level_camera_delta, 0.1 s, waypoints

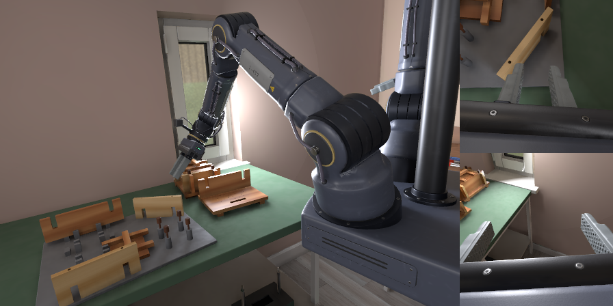R 546 32 957, -75 36 56, 57 -8 82, 110. L -200 244 781, -57 76 -32, -48 1 88, 31. Base. Camera 376, -2 24 97, 100 8 0

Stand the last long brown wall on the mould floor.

R500500500500500500500 L470500484501507500500 B500500500
